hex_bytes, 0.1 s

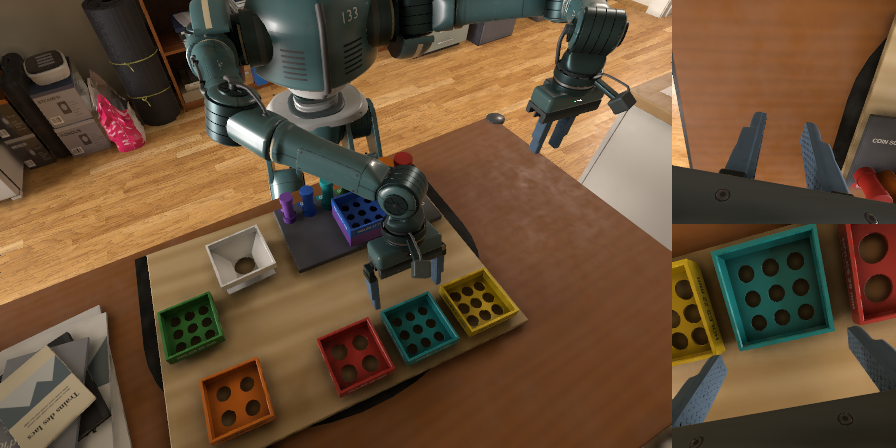R 93 602 340, 9 98 -20, -92 0 -39, 110. L 375 487 580, 1 100 0, -95 1 -30, 33. Base. Camera 683, -4 77 63, 100 5 0

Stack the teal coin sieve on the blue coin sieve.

85680684F80681180200C800800800800800800B40800800800
